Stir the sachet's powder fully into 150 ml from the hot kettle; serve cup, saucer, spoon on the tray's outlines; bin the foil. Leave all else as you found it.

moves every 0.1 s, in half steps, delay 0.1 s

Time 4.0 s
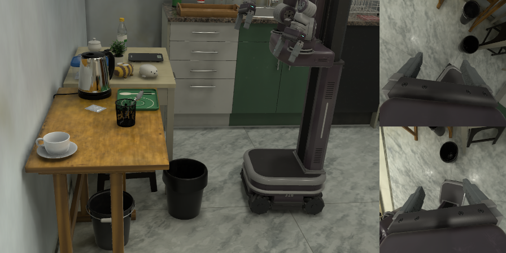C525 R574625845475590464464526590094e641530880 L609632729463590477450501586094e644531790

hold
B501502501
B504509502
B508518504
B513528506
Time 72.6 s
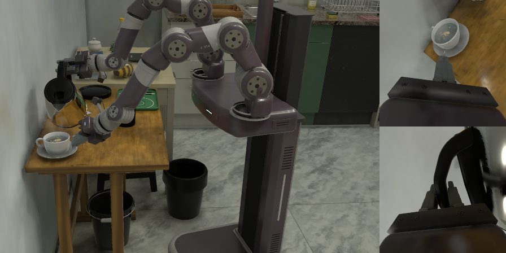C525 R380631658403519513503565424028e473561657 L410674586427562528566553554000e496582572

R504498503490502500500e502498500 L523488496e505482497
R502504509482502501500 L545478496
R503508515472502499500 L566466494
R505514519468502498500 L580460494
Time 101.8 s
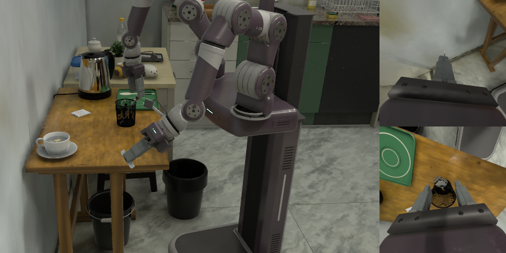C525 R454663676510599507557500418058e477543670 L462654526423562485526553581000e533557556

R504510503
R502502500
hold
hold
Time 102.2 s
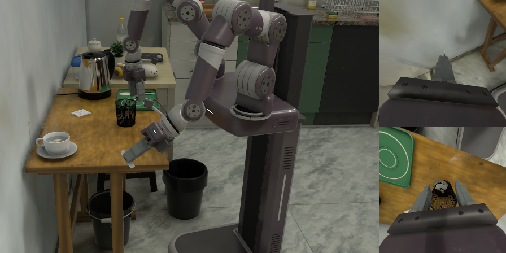C525 R454666676510599507557500418058e476544670 L462654526423562485526553581000e533557556

hold
hold
R502500502
R501500504
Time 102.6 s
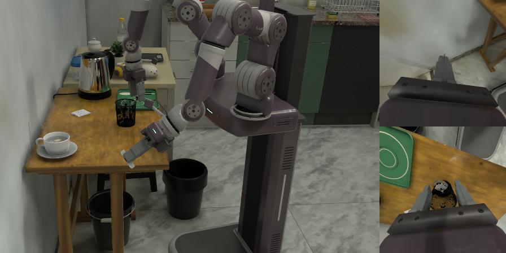C525 R454666676510599507557500418058e476544670 L462654526423562485526553581000e533557556

hold
hold
hold
R502498500500500500469
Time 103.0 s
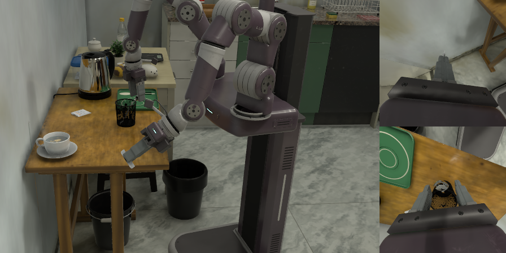C525 R454666677510599507557500418058e476545670 L462654526423562485526553581000e533557556

hold
hold
hold
hold
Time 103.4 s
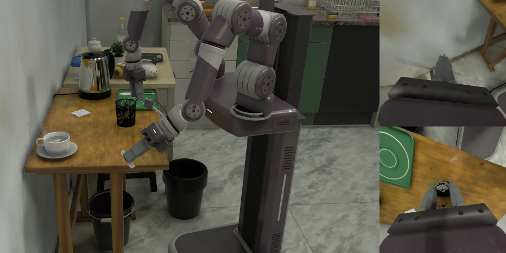C525 R454666677510599507557500418034e476545670 L462654526423562485526553581000e533557556

R502498500500500500492
R504494503
R509484506
R517472509
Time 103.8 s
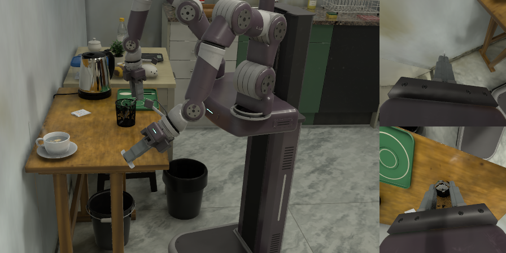C525 R454666677510599507557500418034e476544670 L462654526423562485526553581000e533557556

R520460512
R522446512
R520430512
R520416512
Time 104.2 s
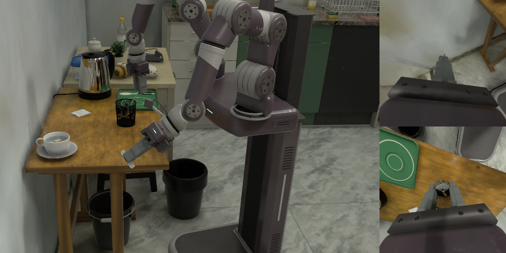C525 R458656680510599507557500418034e489536671 L462654526423562485526553581000e533557556

R518410511
R511428498494492501500
R495470473480474507500
R484508454472460511500
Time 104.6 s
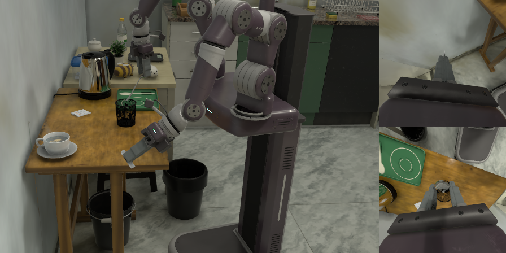C525 R460640680508600504561498421034e502531670 L463654526423562485526553581000e533557556

R480532445467454512500
R480544441465452514500
R479552435463450515500
R480558433463452515500
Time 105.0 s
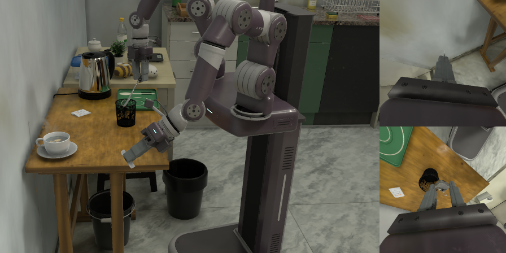C525 R457646670503599484582489443034e496533671 L462654526423562485526553581000e533557556

R480564433465452516500
R482566434465452516500
R483564436465452516500
R487564441463452515500
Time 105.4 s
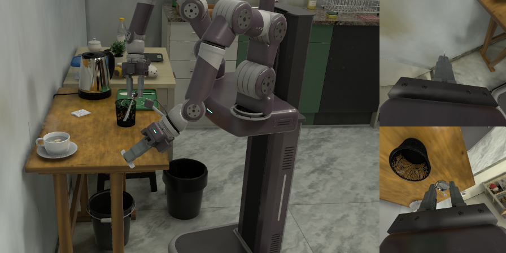C525 R452661654504590458598488484034e475546674 L462654526423562485526553581000e533557556

R489562447463450515500
R492558458469458515500
R495554471478470510500
R499542482487484506500
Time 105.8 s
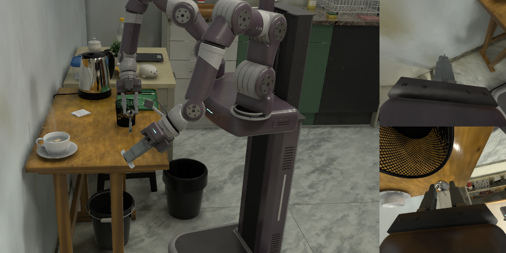C525 R450672644513580441599496516034e463560675 L462654526423562485527553581000e533557556

R501522492
hold
hold
hold
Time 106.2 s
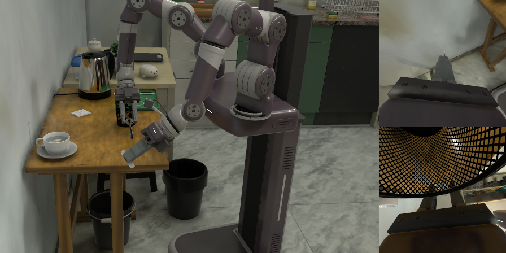C525 R450678642515577437597500523034e459567676 L462654526423562485526553581000e533557556

R502482500
R499466496500498500500
R486466479500492500500
R469474458500484500500
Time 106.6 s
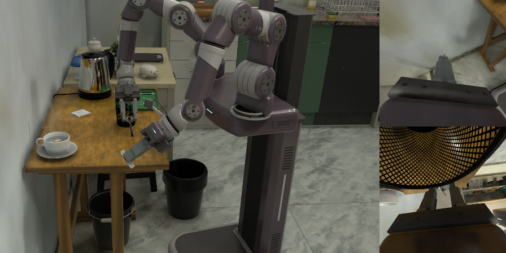C525 R449674641515577438597500524034e461563674 L462654526423562485526553581000e533557556

R454488441498476500500
R447504433498474502500
R451522436500476502500
R459534446500480502500
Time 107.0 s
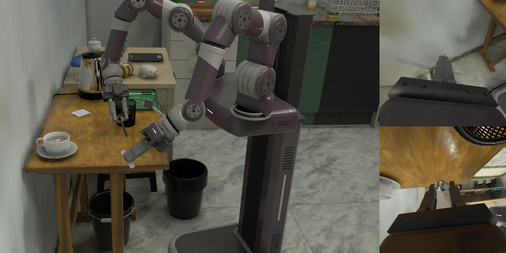C525 R441672630525577441592500539034e457566665 L462654526423562485526553581000e533557556

R477548469498488502500
R492558488
R500558500
R502550502
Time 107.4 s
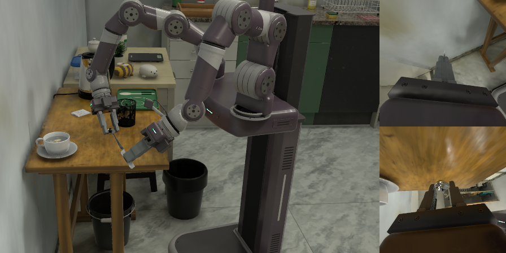C525 R435682622531576443588500548034e451577659 L462654526423562485526553581000e533557556

R502534502
R502520500
R502508500
hold
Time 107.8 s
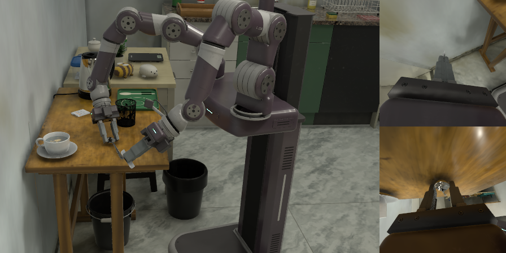C525 R435690622530576443588500548034e449584659 L462654526423562485526553581000e533557556

hold
hold
R502502500502500500512
hold
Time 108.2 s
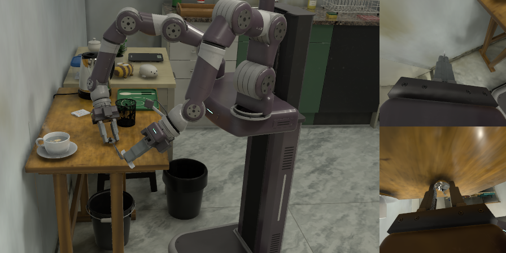C525 R435690622530576443588501548034e449584659 L462654526423562485526553581000e533557556

hold
hold
R502492500
R502476500
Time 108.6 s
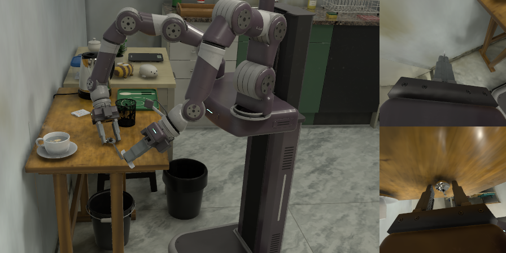C525 R435691622530577444588500548046e449584658 L462654526423562485526553581000e533557556

R503466496508500503500
R505466493522500512500
R510474488537500519500
R513482484547500523500
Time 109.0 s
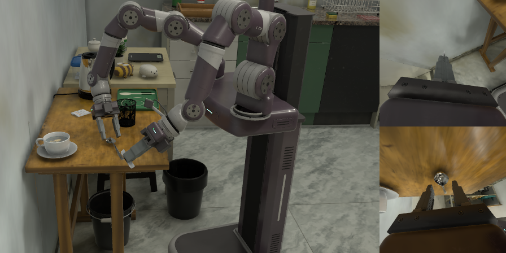C525 R436685621527582449588500547046e452576656 L462654526423562485526553581000e533557556

R513490482550498526500
R512492480552498526500
R513492476552500526500
R515494474550500526500
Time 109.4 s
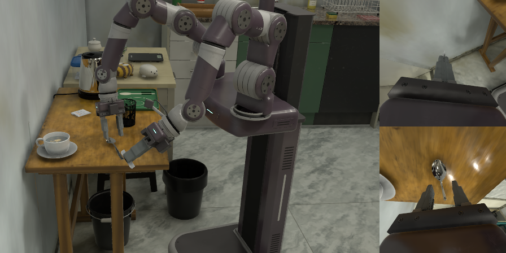C525 R438683618511598482588499548046e463565641 L462654526423562485526553581000e533557556

R515492474548498527500
R513492476550500527500
R510490479552500528500
R507490485554500528500
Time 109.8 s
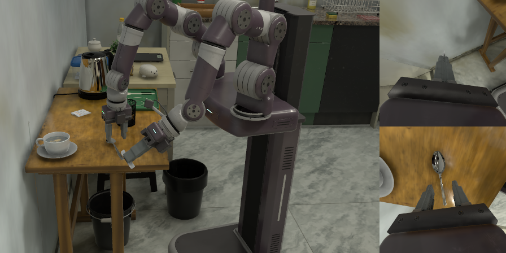C525 R442681611489597522588499548046e476565619 L462654526423562485526553581000e533557556

R506490489548500527500
R503490494540502524500
R502492498528502515500
R502496502513500506500
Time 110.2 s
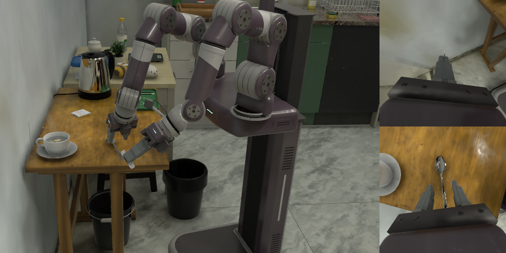C525 R443679609472581551588500547046e482574608 L462654526423562485526553581000e533557556

hold
hold
R502498502500500500500
hold
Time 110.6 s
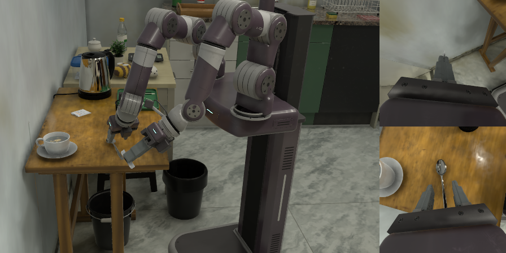C525 R443679609471579554588500547046e482574607 L462654526423562485526553581000e533557556

R499506504500502500481
R497518508500504500500
R494530511500504500500
R492538513500506500500
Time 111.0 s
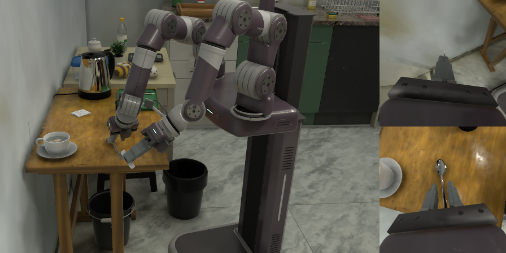C525 R443681609472579555589500546027e481576607 L462654526423562485526553581000e533557556

R494538513
R496530511
R499520508
R499514506
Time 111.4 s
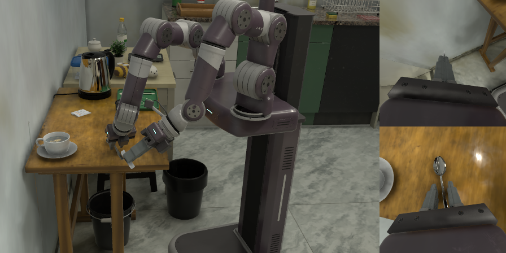C525 R441689612474579556590499544027e478583606 L462654526423562485526553581000e533557556

R499510504
hold
hold
R500502502498502500474
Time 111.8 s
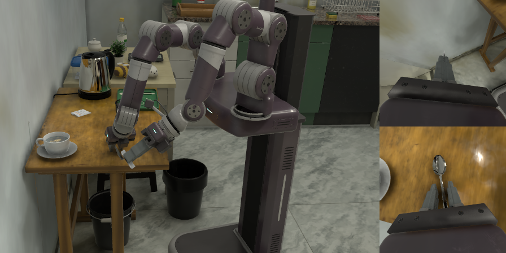C525 R441691612473579556590500544026e477584606 L463654526423562485526553581000e533557556

hold
R500504502500500500500
hold
hold
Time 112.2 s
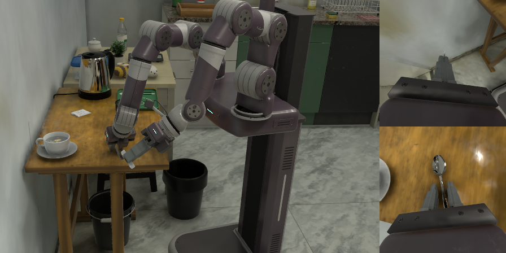C525 R440691612473579556590500543016e477585606 L463654526423562485526553581000e533557556

hold
hold
hold
R505502505
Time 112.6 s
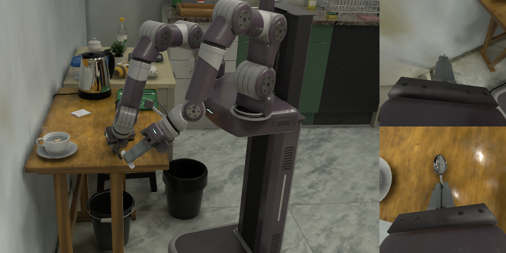C525 R440691612473579555590501543006e477584606 L462654526423562485526553581000e533557556

R505488505
R503468505
R496438501498504500500
R488418500494508501500
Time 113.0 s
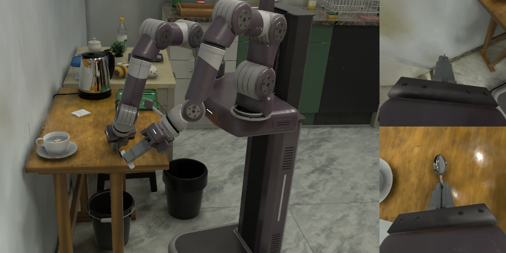C525 R440686612474579555590500543006e478579608 L462654526423562485526553581000e533557556

R478422498475524502500
R470438495457542502500
R461448491448552505500
R455454488448554509500
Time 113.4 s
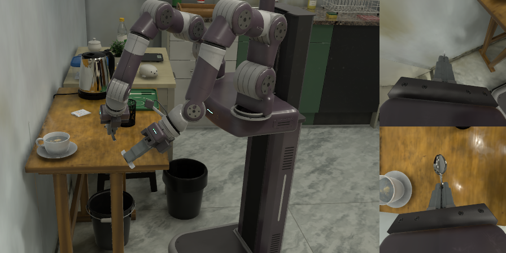C525 R436673611481588545596507527006e477567616 L462654526423562485526553581000e533557556

R448456486446554515500
R441458487448554517500
R437460486448552519500
R432460485447552523500
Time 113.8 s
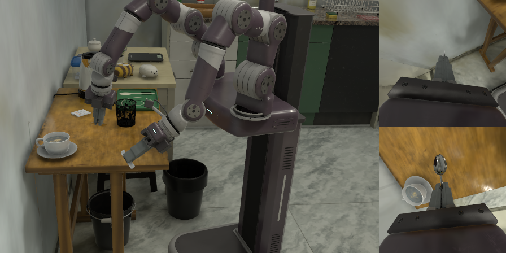C525 R425664608486598514597517482006e474558629 L462654526423562485526553581000e533557556

R429462487448550527500
R429464489450548529500
R436470492456542527500
R448476495463536524500
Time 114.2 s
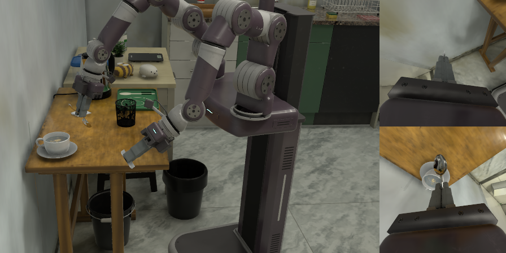C525 R410656604468594485579518442006e473554637 L462654526423562485526553581000e533557556

R455482492467532522500
R462484495474526520500
R474490499481518517500
R482496499483514513500
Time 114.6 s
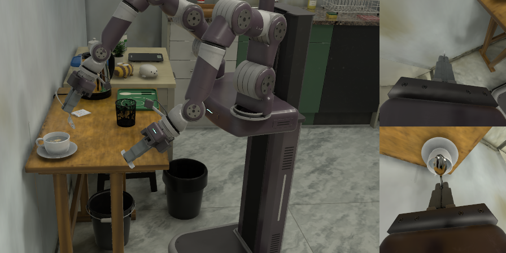C525 R398651603448581474559512420006e473555640 L462654526423562485526553581000e533557556

R486496499483512513500
R484494499483512513500
R484494499484512511500
R480498498483514513500
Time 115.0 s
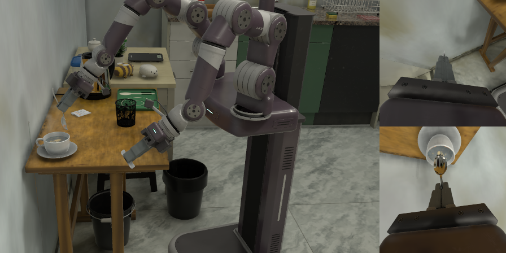C525 R395651603439573470550508414006e473557640 L462654526423562485526553581000e533557556

R472504499481518517500
R478506500483516515500
hold
R500498502
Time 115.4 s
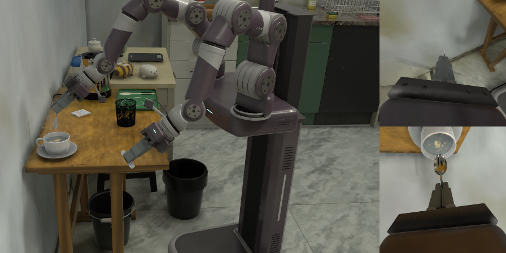C525 R390652602429563469540500408006e471561639 L462654526423562485526553581000e533557556

hold
hold
hold
hold
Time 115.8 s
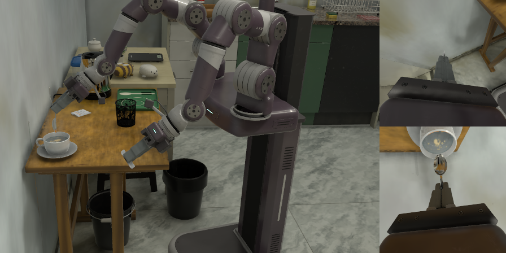C525 R390652602428562469539500408006e471561639 L462654526423562485526553581000e533557556

hold
hold
hold
R504496501
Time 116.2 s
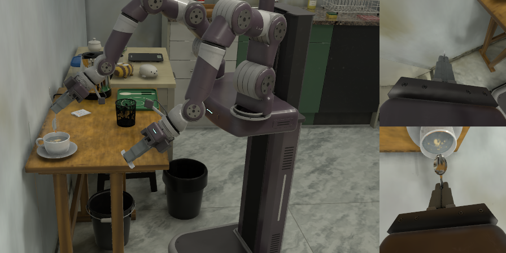C525 R390652602428562469539500408006e471561639 L462654526423562485526553581000e533557556

hold
hold
R502498500
hold
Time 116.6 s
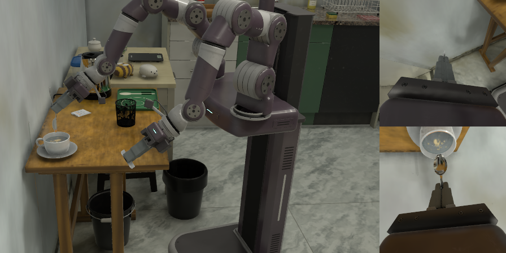C525 R390651602428562469539500408006e471561639 L462654526423562485526553581000e533557556

hold
hold
hold
R502510500
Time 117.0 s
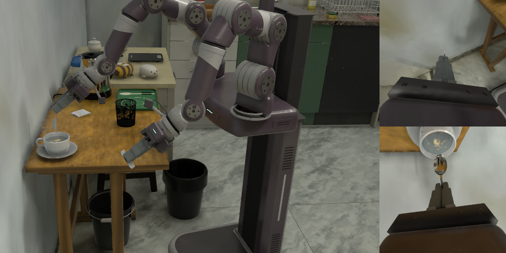C525 R390651602428562469539500408006e471561639 L462654526423562485526553581000e533557556

R504524499
R504538499
R506546499
R506546499
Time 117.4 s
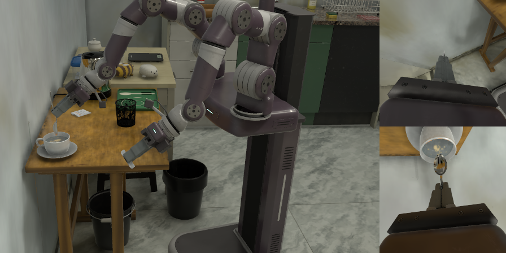C525 R390656602428562469539500408006e469564638 L462654526423562485526553581000e533557556

R504540499
R504532499
R502520500
R494508499
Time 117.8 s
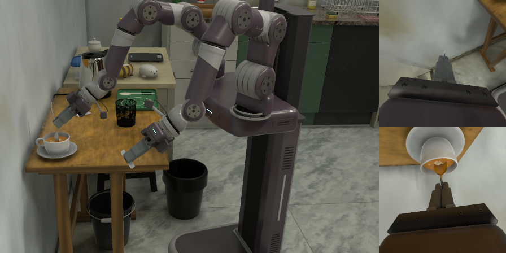C525 R391666601428562469539500408006e466570636 L462654526423562485526553581000e533557556

R488500500
R486498510
R492498523
R510496524
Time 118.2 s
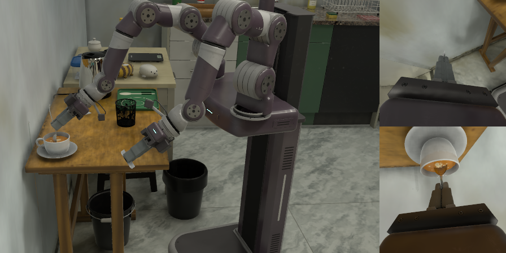C525 R389667601428562469539500408006e465572636 L462654526423562485526553581000e533557556

R527496517
R533498500
R530498483
R515498472
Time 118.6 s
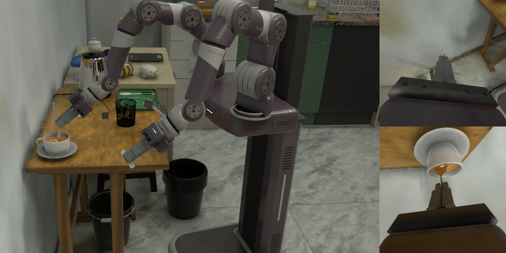C525 R393667604428562469539500408006e466570637 L462654526423562485526553581000e533557556

R502500468
R484500475
R472498485
R469496502
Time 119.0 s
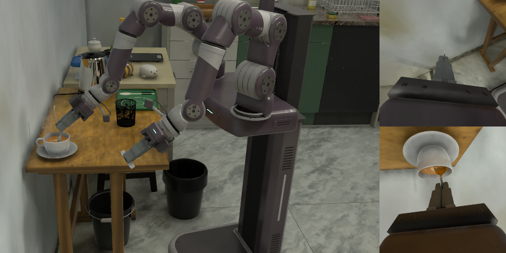C525 R393667598428562469539500408006e467571634 L462654526423562485526553581000e533557556

R474496518
R488498530
R502498535
R519498528
